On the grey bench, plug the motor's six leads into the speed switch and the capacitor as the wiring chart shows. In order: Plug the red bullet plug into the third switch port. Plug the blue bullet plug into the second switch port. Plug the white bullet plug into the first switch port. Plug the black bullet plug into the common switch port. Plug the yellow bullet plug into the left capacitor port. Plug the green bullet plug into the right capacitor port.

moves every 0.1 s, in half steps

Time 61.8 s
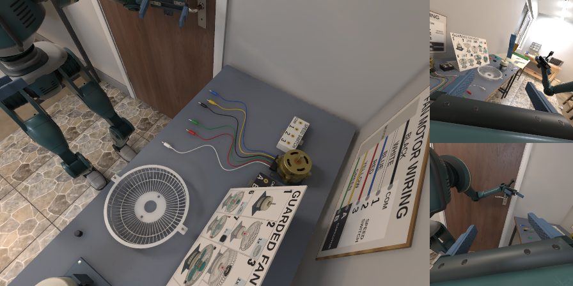C559 R386599350556508583577459452110e314652330 L464599416487508401401490512110e417630510

hold
B502498500
B509491500
B517483501
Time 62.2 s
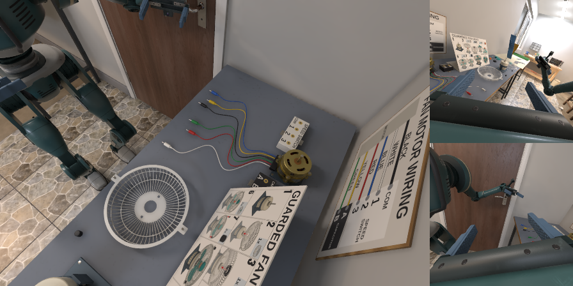C559 R387599348556508583577459452110e314652328 L464599413487508401401490512110e418630508

B524476501
B528472501
B529470501
B527472501
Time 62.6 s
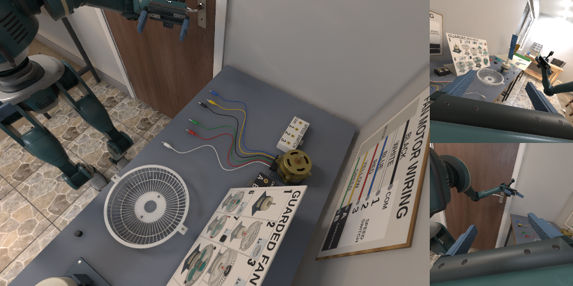C559 R388599330556508583577459452110e316652312 L466600396487508401401490512110e419630492

B522478500
B515486500
B507494500
B508498504
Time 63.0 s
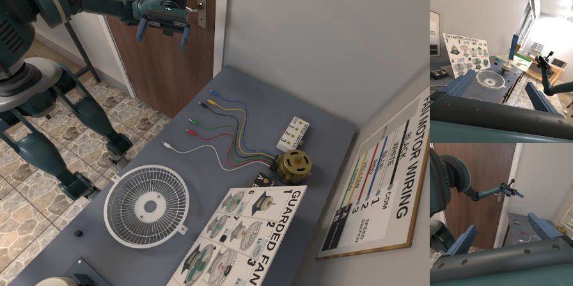C559 R389599322555508583577459452110e317652302 L467599388487508401401490512110e420630482

B520498512
B536495520
B548493526
B554492529
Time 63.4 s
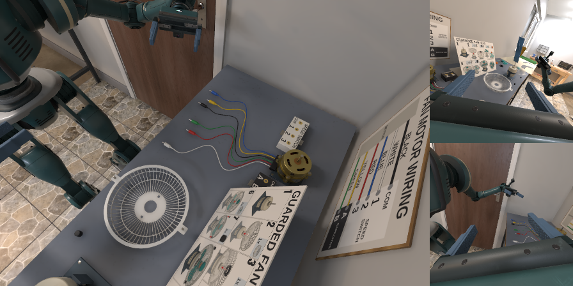C559 R405599314550508586580459457110e331652291 L478599385494508401401490505110e424630477

B554492529
B548493526
B536495520
B521497512
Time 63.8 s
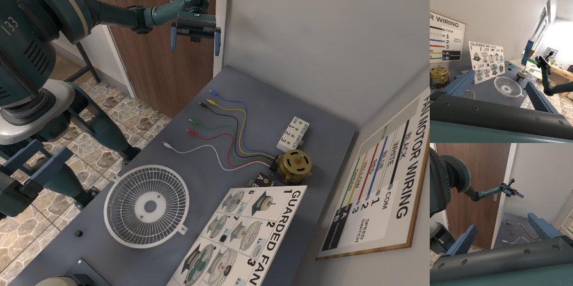C559 R425599305544508590583459463110e354652276 L492600381501508400401489498110e432630468

hold
hold
hold
hold
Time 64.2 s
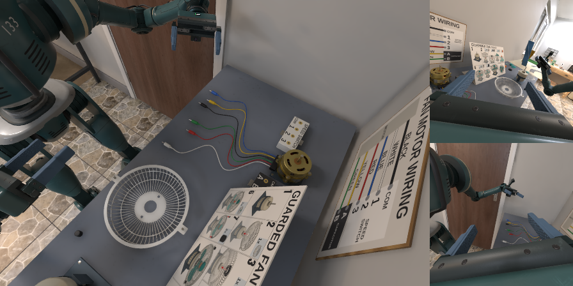C559 R424599306544508590583459463110e356652275 L492599382501508400401490498110e433630468

hold
hold
hold
R500506500e500506500 L500506500e500506500
R500520500e500520500 L500520500e500520500
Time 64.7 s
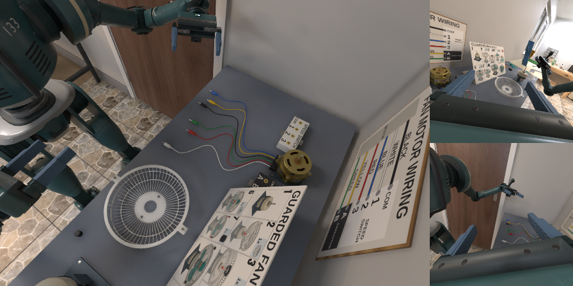C559 R424600306544508590583459463110e356652275 L492601382501508400401490498110e433631468

R500534500e500534500 L500534500e500534500
R500546500e498542502 L500546500e498544500
R500552500e494546505 L500552500e496546498
R500548500e496544502 L500548500e498544498
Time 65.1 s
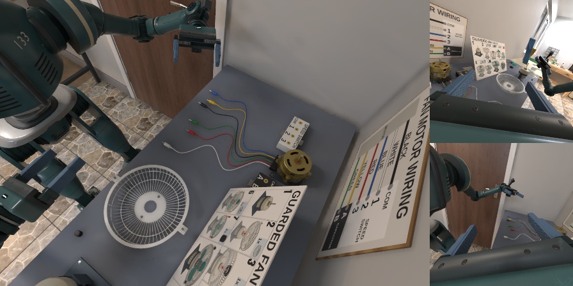C559 R424610306544508590583459463110e355661276 L492611382501508400401490498110e432639468

R500542500e500540500 L500542500e500542500
R500540500e500540500 L500540500e500540500
R500538500e502538498 L500538500e502538500
R500540500e500540500 L500540500e500540500
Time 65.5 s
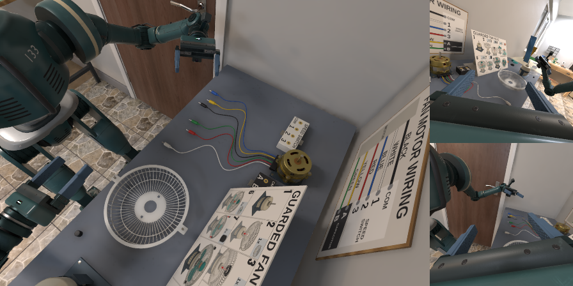C559 R425619306544508590583459463110e355670276 L492620382501508400401490498110e432648467

R500540500e500540500 L500540500e500540500
R500534500e504538498 L500534500e502538502
R500520500e509530493 L500522500e506528501
hold
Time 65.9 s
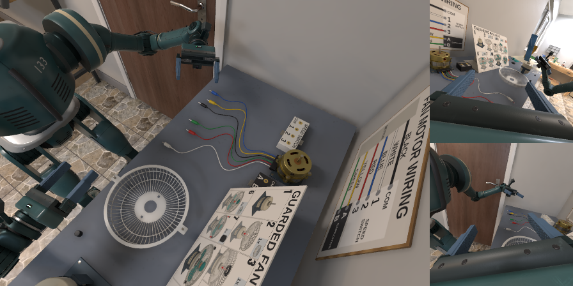C559 R425625305544508590583459463110e356678275 L492626382501508400401489498110e433656468

R500500500
hold
hold
hold
hold
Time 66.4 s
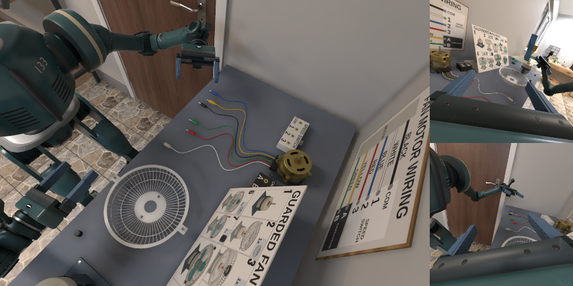C559 R425625305544508590583459463110e356678275 L492626382501508400401490498110e433656468

L504500498500498498500
L509502493499498494500
L515504489501496490500
L522504482501492486500
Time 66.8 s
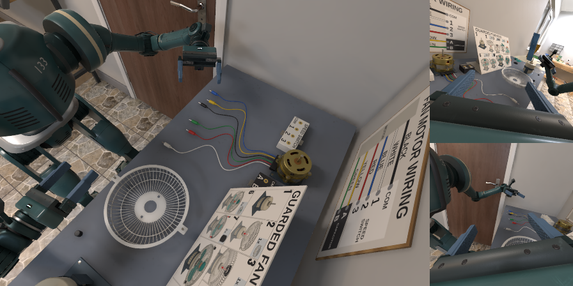C559 R425625305544508590583459463110e356678275 L495626380504508400400495495110e434657467

L528504477500490482500
L534504473502488476500
L539504468501486472500
L543502462503484466500
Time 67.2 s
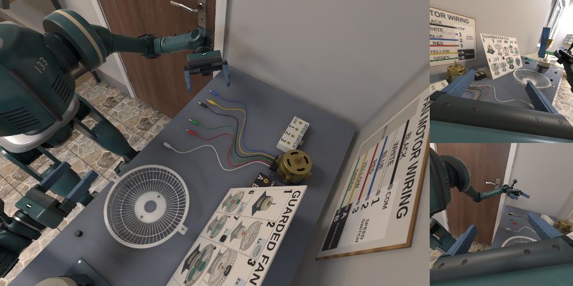C559 R425625306544508590583459463110e356678275 L502627373515507401402515486110e437657464

L546498458504482459500
L548494455504482453500
L550488451505480449500e530498473
L549482447507478443500e534490477
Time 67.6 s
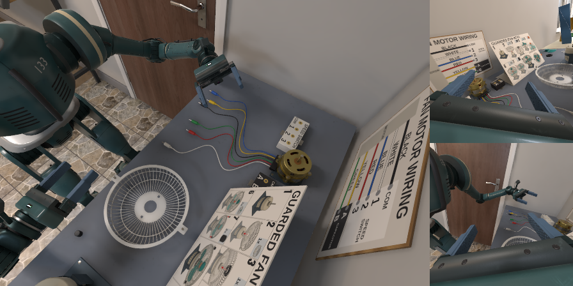C559 R425625306544508590583459463110e356678275 L513625363530503405417549475110e443658458

L543474444510478435500e536490473
L539464442510478429500e537488469
L531452439511478423500e539484466
L518444438511478417500e539482466
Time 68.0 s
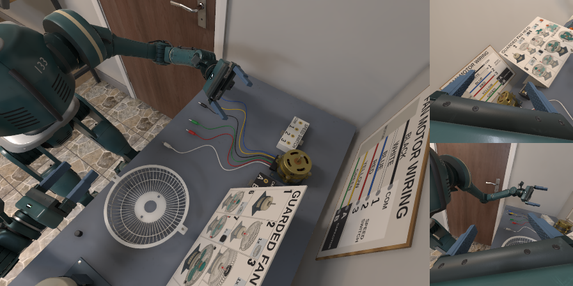C559 R425625306544508590583459463110e356678275 L521617349543490410460587471110e452655451

L504434435510478411500e539476466
L488424435512478407500e539472464
L468418435509480401500
L450414436507480395500
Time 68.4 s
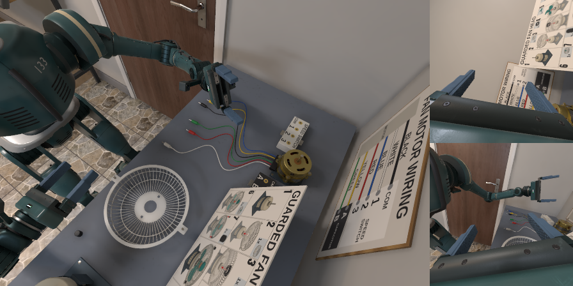C559 R425625306544508590583459463110e356678275 L517600335539465415533592477110e461649444

L441412443500478392500
L434414456494482394500e535452469
L435424474491488402500e530450475
L434442486490494411500e524452480
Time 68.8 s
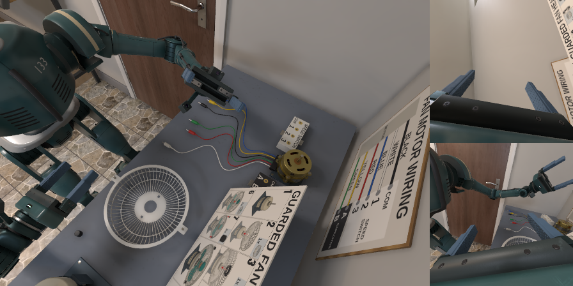C559 R425625305544508590583459463110e356678275 L505584327515442420586548482110e468639437

L431464488494502414500e521452484
L420488483500508414500
L409514476506514413500
L399542471512522411500
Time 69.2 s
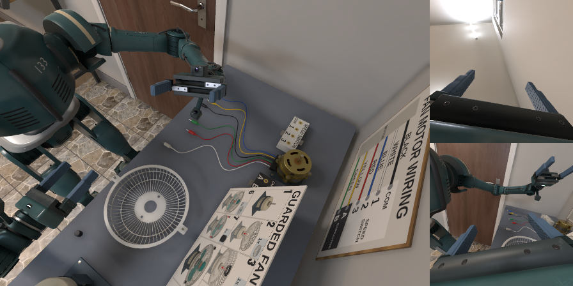C559 R425625306544508590583459463110e356678275 L485582323466449421594478474110e472629433

L391572470516528406500e517444466
L393598476519532402500e515434467
L409614490523538403500e511430467
L437622510528540409500e507432465
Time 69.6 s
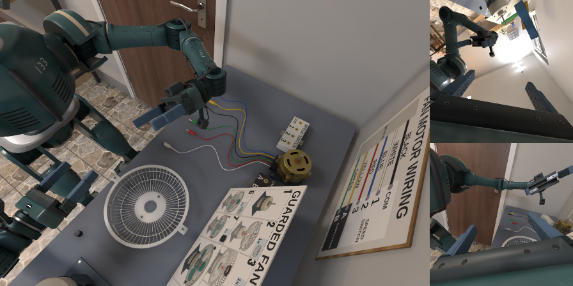C559 R425625305544508590583459463110e356678275 L464604319426501433547431446110e475616426

L467622531530542415500e503434468
L496614549535540423500e499436472
L520598560538538430500e496440476
L539578571538534436500e492440481
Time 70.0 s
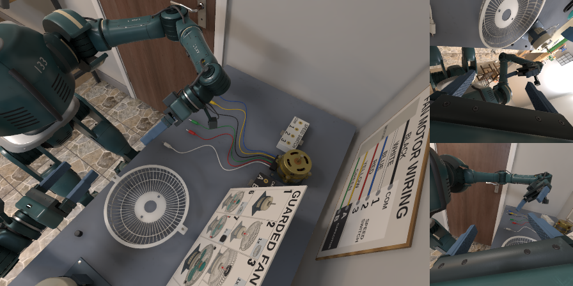C559 R425625305544508590583459463110e356678275 L465627331427558465488438422110e475602420

L551558576541530444500e489442485
L555538577540524452500e491450485
L557522575538520458500e489454489
L554508569535516467500e487458491
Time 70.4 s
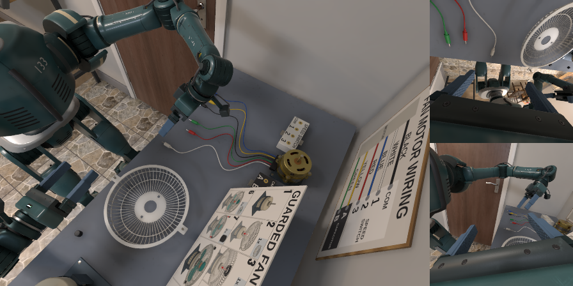C559 R425625306544508590583459463110e356678275 L477634348448586498458472414110e473591417

L548496562532512473500e489464491
L539490553528510477500e489472493
L530490541522508482500e491478495
L521492530517504488500e494484497
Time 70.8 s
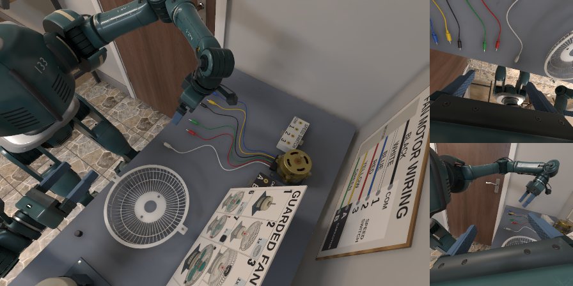C559 R425625305544508590583459463110e356678275 L485632359462591518450496414110e471585416

L514494519509502493500
L507496507504502496500
hold
hold
hold
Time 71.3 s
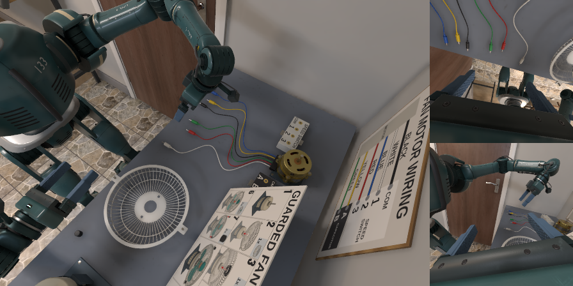C559 R425625305544508590583459463110e356678275 L486631361465591521449500414110e470583416

hold
L500512500500500500460
L500526500500500500460
L500540500500498502460
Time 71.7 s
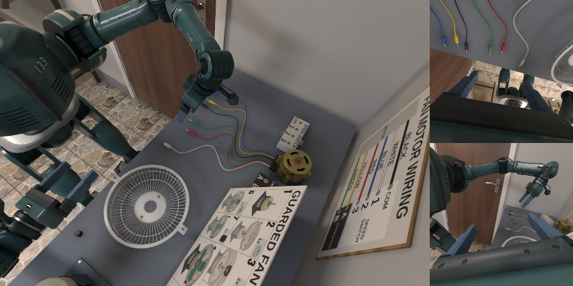C559 R425625305544508590583459463110e356678275 L486635361465591521449500414091e471584416

L498550500500498502460
L500556500500500500460
L500556500500500498460
L500556500500500500460
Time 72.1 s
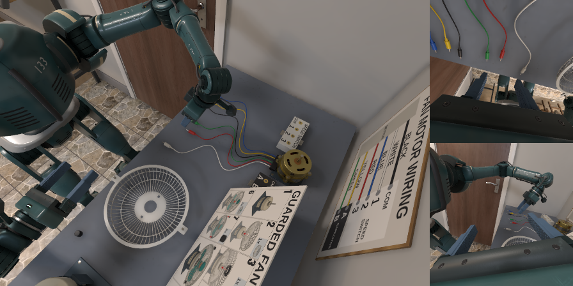C559 R425625305544508590583459463110e356678275 L486647361465591521449500414055e472589416

L500554500500500500465
L500548500
L500540500
L500530500
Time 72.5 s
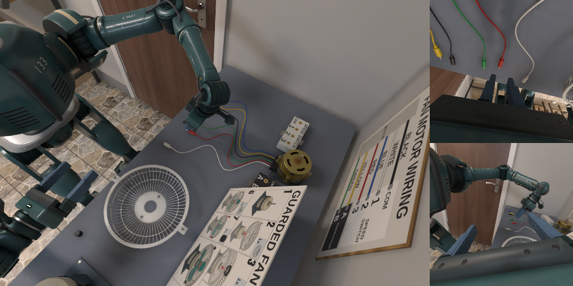C559 R425625305544508590583459463110e356678275 L486657361465591521449500414025e474594416

L500522500
hold
hold
L500500500
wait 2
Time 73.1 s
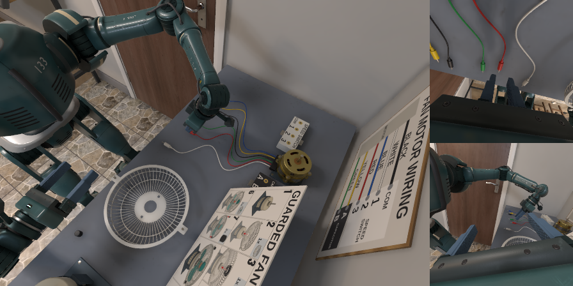C559 R425625305544508590583459463110e356678275 L486659361465591521449500414025e474595416

L500514502
L503528506500502500500
L503538508500504500500e502510500
L503540506
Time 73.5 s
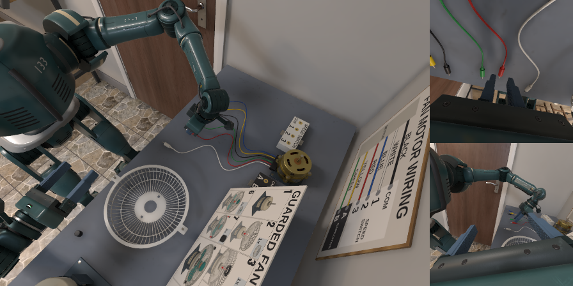C559 R425625306544508590583459463110e356678275 L486665362465591522448500415025e474597416

L502536504
L502528502
L500516500
L500510498
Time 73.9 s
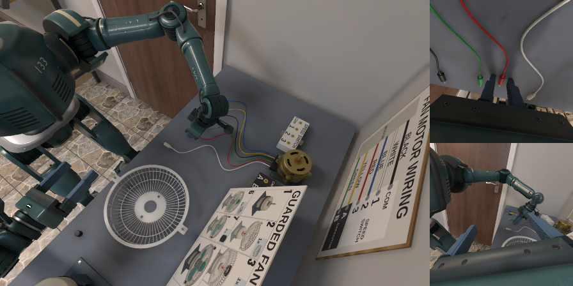C559 R425625306544508590583459463110e356678275 L487670363465591522448500415025e475599416

hold
L500502500
L500502500498500500500
hold
hold
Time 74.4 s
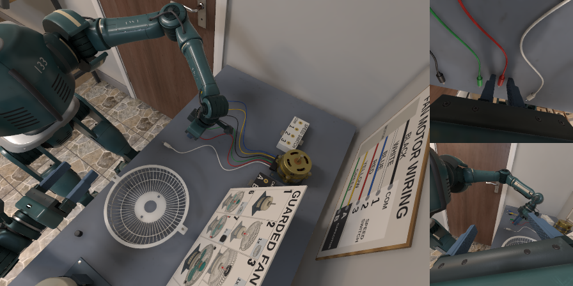C559 R425625306544508590583459463110e356678275 L487671362465591521448500415025e475600416

L500502500500500500475
hold
hold
hold
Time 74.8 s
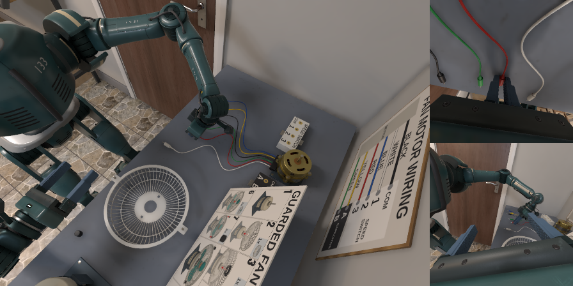C559 R425625306544508590583459463110e356678275 L487671363465591522448500415011e475599416

hold
hold
L500492502
L502476502
L512460503499504492500
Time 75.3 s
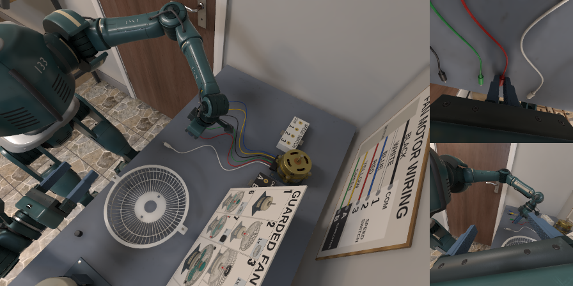C559 R425625305544508590583459463110e356678275 L487669363465591521448500415010e475599417

L525452506498508478500
L541448508497514464500
L559446511496518454500
L573448511494520452500
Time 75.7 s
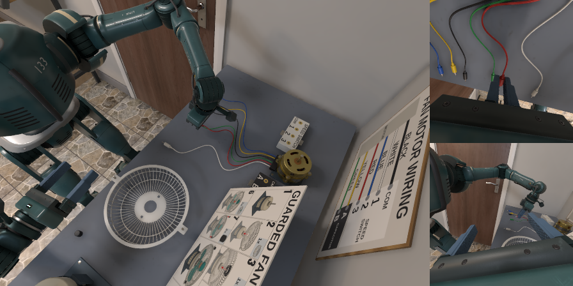C559 R425625305544508590583459463110e356678275 L496658364490597521441512420010e473591421

L581454509490520453500e485470533
L585464504486522455500e487480535
L589470502482522457500e489492539
L590476500478520462500
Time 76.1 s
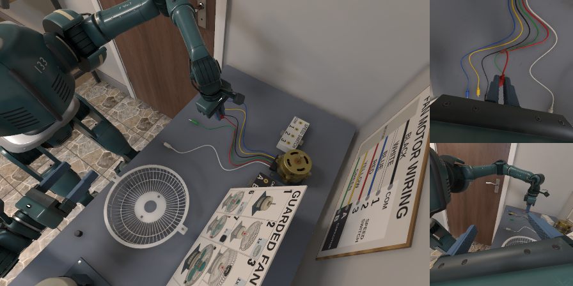C559 R425625305544508590583459463110e356678275 L514649366526596510435525429010e470587428

L592482496475516464500
L591488490471514466500
L591492486467512471500
L589496484461510473500
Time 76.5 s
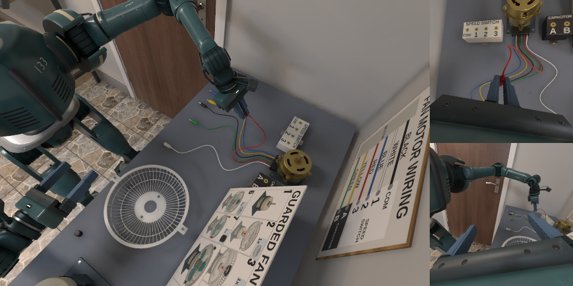C559 R425625305544508590583459463110e356678275 L534646364548587487433527431010e470591436

L589500482457506474500
L588504478456502476500
L586508474454498476500e508536499
L582512472452496478500e511538489
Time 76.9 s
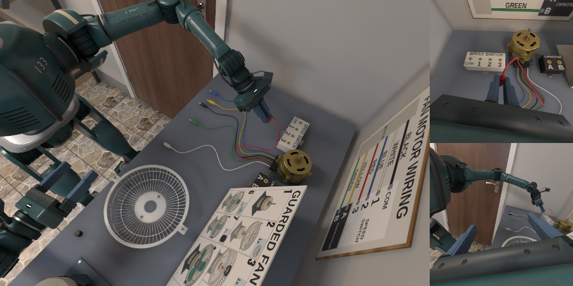C559 R425625305544508590583459463110e356678275 L553647359562568461435516425010e471599438

L576514471454494480500e514540477
L566518472460492482500
L556520471469492487500
L546520474479496494500
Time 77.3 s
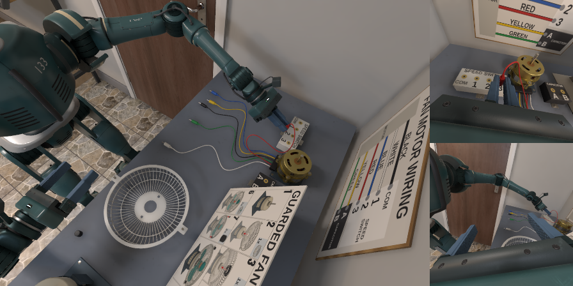C559 R425625306544508590583459463110e356678275 L567650353572545447440502420010e474608432

L534520479492498499500
L523512486
hold
L502502500
